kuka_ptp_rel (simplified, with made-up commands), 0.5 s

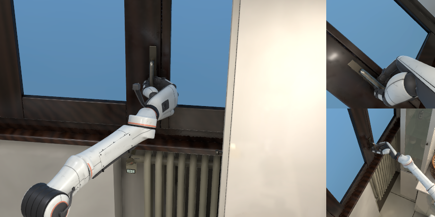R joints 28 9 79 79 25 -6, 791 -220 1546, 87 50 -4, 50 -86 8, 0, tips 22 57 176, 32 71 176, 9 67 175, -15 61 80, -31 60 72. Torso joints 538. Camera -961 -475 2315, 89 11 -44, 12 -99 1

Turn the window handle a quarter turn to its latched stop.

PTP_REL {A1 -0.11, A2 -1.52, A3 1.91, A4 -0.75, A5 -0.35, A6 4.86}
GRIP(6.1)
SET_thumb({thumb_x -1.8, thumb_y -27.2, thumb_z 8.4})
SET_index({index_x 1.0, index_y 14.7, index_z 3.4})
SET_middle({middle_x 2.0, middle_y 16.9, middle_z 4.1})
SET_ring({ring_x 0.3, ring_y -1.5, ring_z 2.3})
SET_little({little_x -1.0, little_y -0.3, little_z 1.9})
